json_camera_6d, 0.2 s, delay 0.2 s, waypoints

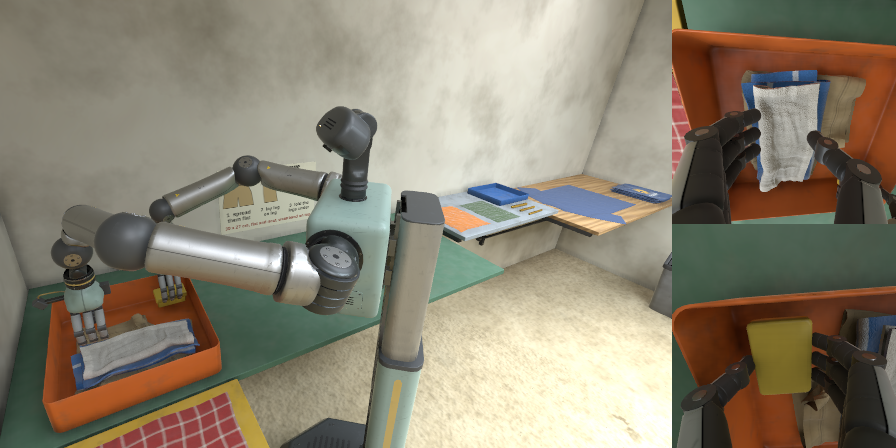R -566 226 1228, -7 91 41, 54 38 -75, 60, tips 0 -41 145, 23 37 146, 0 37 146, -23 37 146. L -619 265 922, -12 87 48, -50 -47 72, 53, tips 0 36 145, 23 -35 147, 0 -35 147, -23 -35 147. Base. Camera 830, 7 -91 -42
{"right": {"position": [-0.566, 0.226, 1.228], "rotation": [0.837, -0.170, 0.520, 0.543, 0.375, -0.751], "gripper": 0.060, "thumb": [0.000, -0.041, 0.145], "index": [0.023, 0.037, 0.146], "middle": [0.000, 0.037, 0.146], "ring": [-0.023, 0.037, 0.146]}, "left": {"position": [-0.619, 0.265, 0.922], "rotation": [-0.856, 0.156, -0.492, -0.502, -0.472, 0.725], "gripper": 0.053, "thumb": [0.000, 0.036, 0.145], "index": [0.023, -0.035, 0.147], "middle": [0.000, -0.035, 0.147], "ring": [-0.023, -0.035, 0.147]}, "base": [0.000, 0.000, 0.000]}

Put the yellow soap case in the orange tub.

{"right": {"position": [-0.567, 0.249, 1.237], "rotation": [0.831, -0.171, 0.529, 0.551, 0.374, -0.746], "gripper": 0.045, "thumb": [0.000, -0.014, 0.139], "index": [0.023, 0.024, 0.145], "middle": [0.000, 0.023, 0.143], "ring": [-0.023, 0.023, 0.144]}, "left": {"position": [-0.618, 0.265, 0.922], "rotation": [-0.856, 0.156, -0.492, -0.502, -0.472, 0.725], "gripper": 0.054, "thumb": [0.000, 0.036, 0.145], "index": [0.023, -0.034, 0.147], "middle": [0.000, -0.035, 0.147], "ring": [-0.023, -0.034, 0.147]}, "base": [0.000, 0.000, 0.000]}
